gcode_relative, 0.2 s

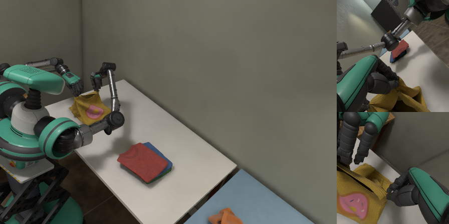R 552 37 182, -1 -8 -100, 10 99 -8, 0, tips 16 38 125, 22 53 126, 3 52 125, -13 47 122, -28 49 110. L 402 52 202, 4 -38 -92, 8 92 -38, 0, tips 15 -40 125, 22 -51 126, 5 -47 126, -13 -47 122, -28 -49 109. Base. Camera -484 -974 1197, 72 33 -61, 54 -82 18

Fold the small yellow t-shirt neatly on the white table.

T1 G91 G1 X4.9 Y-7.6 Z7.1
T2 G91 G1 X13.4 Y-7.5 Z3.9 A0.3 B-0.9 C0.5 S0.0
